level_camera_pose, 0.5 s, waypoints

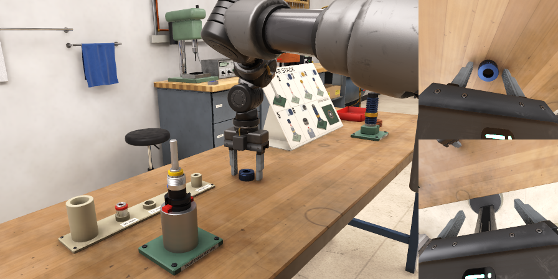R 313 82 770, 0 100 0, 67 0 74, 110. L 88 337 855, 0 100 0, 83 0 -56, 65. Base. Camera 1154, -1 27 96, 100 4 0
R578520442500600500567500574110 L522584464500600500583500444065 B500500500

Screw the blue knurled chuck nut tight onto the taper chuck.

L522584464500600500583500444032
